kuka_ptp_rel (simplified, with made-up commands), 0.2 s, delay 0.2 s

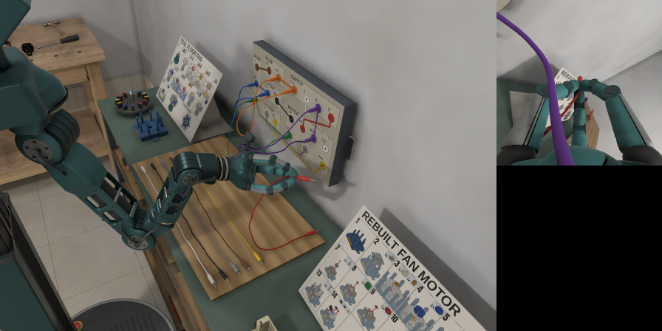R joints 31 22 133 21 -80 54, 550 -276 1165, 71 -70 9, -65 -59 49, 2, tips 0 -9 153, 7 4 153, -9 5 153. Torso joints 624. Base. Camera 121 -834 1766, 38 67 -63, 88 -48 2

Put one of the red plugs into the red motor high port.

PTP_REL {A1 -2.01, A2 1.26, A3 1.14, A4 -7.41, A5 -4.64, A6 -1.91}
GRIP(0.3)
